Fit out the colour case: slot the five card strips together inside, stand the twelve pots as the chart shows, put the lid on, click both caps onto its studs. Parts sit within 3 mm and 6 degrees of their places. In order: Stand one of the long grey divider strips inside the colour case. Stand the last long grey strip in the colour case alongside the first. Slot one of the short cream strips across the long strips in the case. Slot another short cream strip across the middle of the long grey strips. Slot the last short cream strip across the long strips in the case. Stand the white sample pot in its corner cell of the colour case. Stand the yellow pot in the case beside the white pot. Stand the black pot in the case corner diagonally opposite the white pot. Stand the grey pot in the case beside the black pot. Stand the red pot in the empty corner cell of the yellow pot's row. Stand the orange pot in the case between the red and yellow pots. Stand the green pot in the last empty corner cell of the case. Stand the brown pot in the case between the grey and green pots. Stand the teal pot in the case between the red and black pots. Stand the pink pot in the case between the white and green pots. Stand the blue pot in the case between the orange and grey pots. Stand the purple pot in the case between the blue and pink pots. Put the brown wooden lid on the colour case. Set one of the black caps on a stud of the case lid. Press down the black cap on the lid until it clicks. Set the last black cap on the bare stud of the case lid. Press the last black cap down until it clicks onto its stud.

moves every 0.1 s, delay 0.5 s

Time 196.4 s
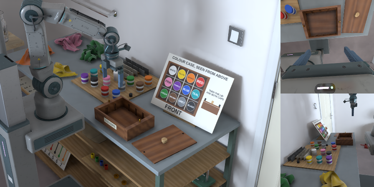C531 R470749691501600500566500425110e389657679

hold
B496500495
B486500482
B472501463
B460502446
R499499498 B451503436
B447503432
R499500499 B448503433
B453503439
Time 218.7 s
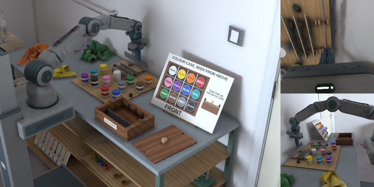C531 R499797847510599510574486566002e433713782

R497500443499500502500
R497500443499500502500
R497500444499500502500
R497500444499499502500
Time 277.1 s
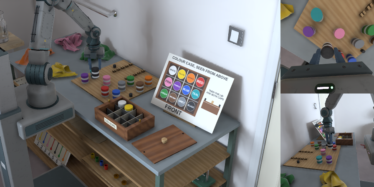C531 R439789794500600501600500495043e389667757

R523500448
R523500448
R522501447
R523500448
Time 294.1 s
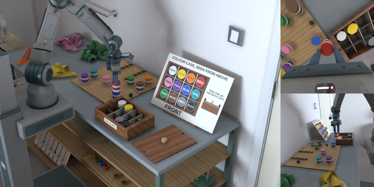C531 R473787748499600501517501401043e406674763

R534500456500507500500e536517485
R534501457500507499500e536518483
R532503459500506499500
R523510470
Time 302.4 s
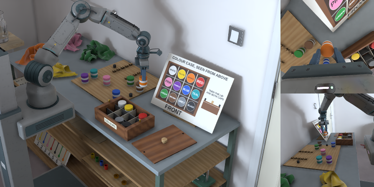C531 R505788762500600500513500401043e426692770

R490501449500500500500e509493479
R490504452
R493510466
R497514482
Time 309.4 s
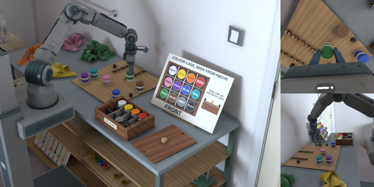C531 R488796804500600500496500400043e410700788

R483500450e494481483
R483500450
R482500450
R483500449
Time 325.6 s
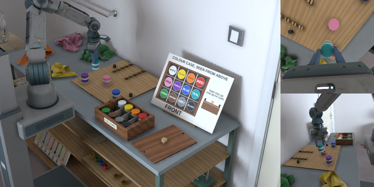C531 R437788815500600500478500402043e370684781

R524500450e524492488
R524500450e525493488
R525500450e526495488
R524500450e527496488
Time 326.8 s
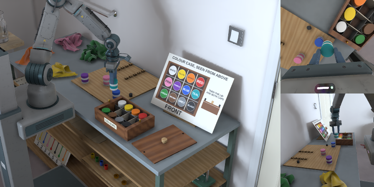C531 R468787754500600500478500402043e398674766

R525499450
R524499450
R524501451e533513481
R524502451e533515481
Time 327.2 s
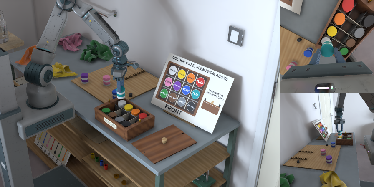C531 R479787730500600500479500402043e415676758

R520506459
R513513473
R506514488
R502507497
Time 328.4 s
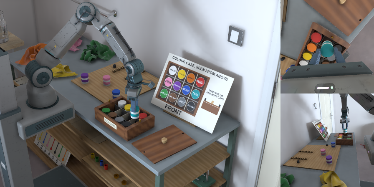C531 R496792697500600500478500402043e439685744

R499526500
R500525500e512514500
R500520500
R500514500
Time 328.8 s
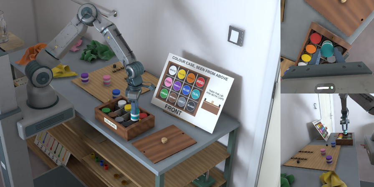C531 R497798697500600500478500402043e442688743

R499507500
hold
R500500500
hold
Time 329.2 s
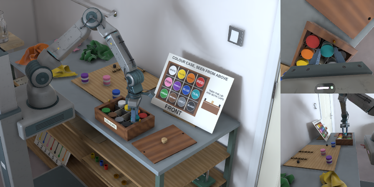C531 R496807697500600500478500402043e446692743

R500500500500500500510
R500500500500500500505
hold
hold
R500498500
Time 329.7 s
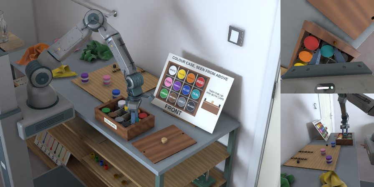C531 R496810697500600500478500402043e448694743

R499487501
R498475505
R492474521
R486480537500500500514
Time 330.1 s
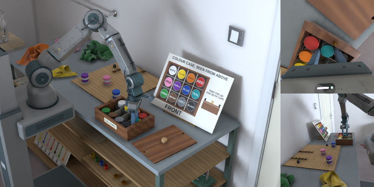C531 R496810697500600500478500402048e448694743

R482489547e470486528
R480495550
R480500551
R480500551
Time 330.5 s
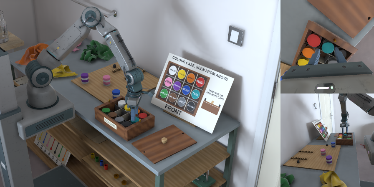C531 R496803698500600500478500402048e445691743

R480500551
R480500551e471497524
R480500551
R480500550
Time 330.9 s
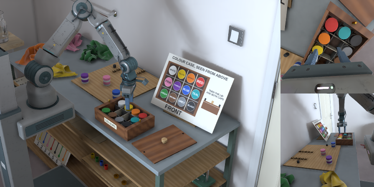C531 R488799718500600500478500402062e432684753

R481500550
R481500550
R480500551e472503519
R480500550e472505519
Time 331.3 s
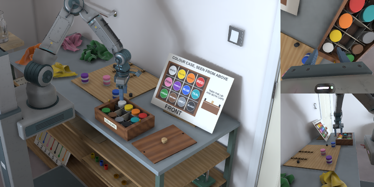C531 R479799740500600500478500402062e420681763

R481500550
R481500551
R480500551
R480500551
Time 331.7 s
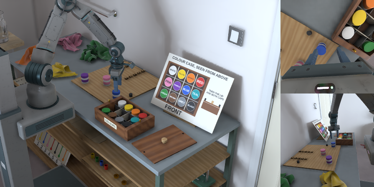C531 R471799761500600500478500402062e408681771

R481501550500500500500e477512517
R482504547e479514517
R486509537
R491512524
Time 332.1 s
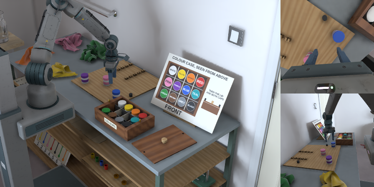C531 R462799783500600500478500402062e396683778

R496508511
hold
R499500500
hold
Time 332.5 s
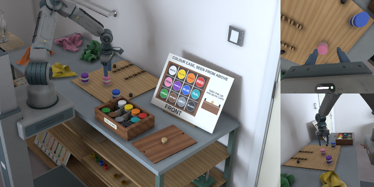C531 R453801805500600499478500402062e386689786

R500501500
R501508499
R502516498
R501518498
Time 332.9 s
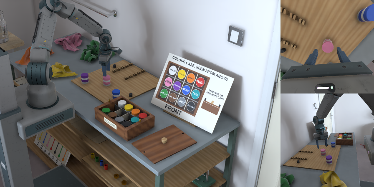C531 R452803808500600500478500402062e385691788

R501514499
R500507500
R500502500
hold
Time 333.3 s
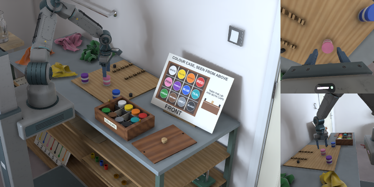C531 R452806808500600500478500402062e386691788

R500500500500500500476
hold
hold
hold
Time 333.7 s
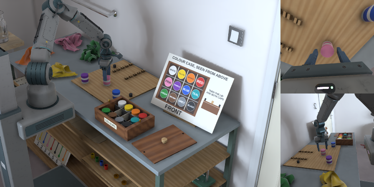C531 R452810808500600500478500402062e388694790

R500498500
R500487500500500500494
R500474499
R501462493e489481486
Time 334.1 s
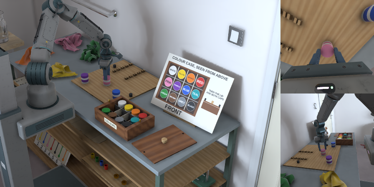C531 R452810807500600500478500402043e388694790

R503457485e489477481
R505461473e494475477
R507471461e501476476
R509484453e507480478
R510494449e511485480
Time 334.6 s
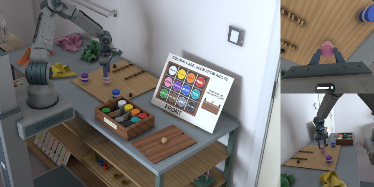C531 R452803807500600500478500402043e387691788

R510499448e514488481
R510500448e515489482
R510500448e517490483
R510500449e518491483
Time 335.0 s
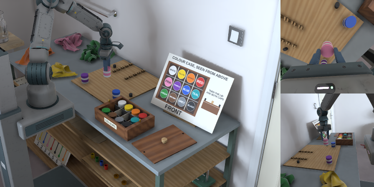C531 R455788794500600500478500402043e384681779

R510500449e518492482
R510500449500500500500e519494482
R510499448e520495482
R510500448e521496483
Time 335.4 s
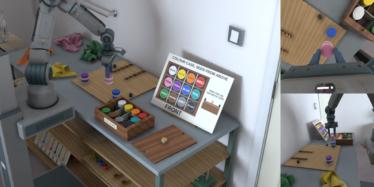C531 R460788770500600500478500402043e391674768

R510502450
R509504453
R506510467
R503515482
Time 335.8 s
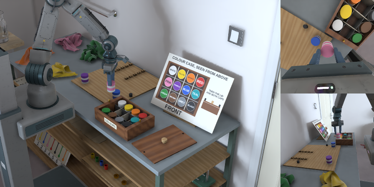C531 R464788750500600500478500402043e397671762

R502511494
R501504498
hold
hold
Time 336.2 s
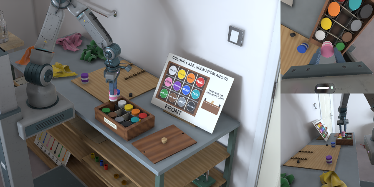C531 R468790729500600501478500402043e409671754

R500507501
R500515500
R500521500
R500523500
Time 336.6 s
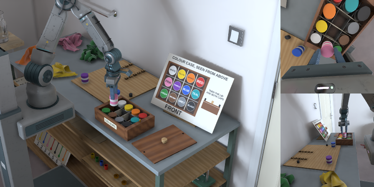C531 R469793727500600500478500402043e412672754

R500524500e518513505
R500524500
R500519500
R499513499
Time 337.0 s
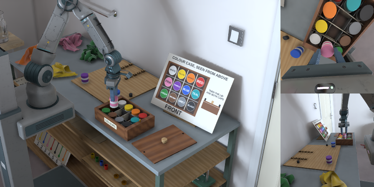C531 R469798727500600500478500402043e416674755

R499507500
hold
hold
R500500500
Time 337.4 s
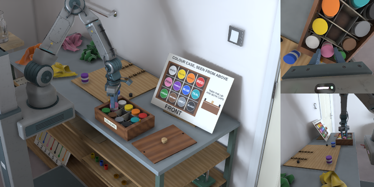C531 R469807727500600500478500402043e422679756

hold
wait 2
R500500500500500500510
R500500500500500500505
hold
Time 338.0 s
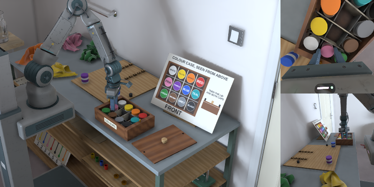C531 R468810727500600500478500402043e425680756

hold
R500495500
R500482502
R500474511500499500500
R500476530500496500500
R500484546500494500514
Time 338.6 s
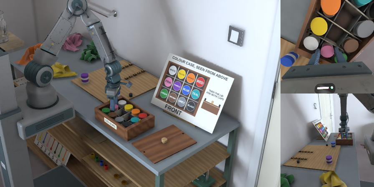C531 R468810727500600500478500402048e425680756

R500492554500493500500
R500498555500493500500e481507525
R501502556500492500500
R500506551500493500500
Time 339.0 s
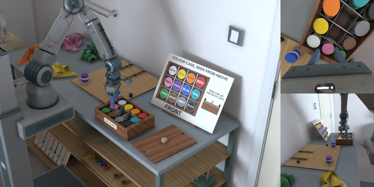C531 R468803729500600500479500402048e419677756

R500510537500496500500
R500512522
R500507510501499500500
hold
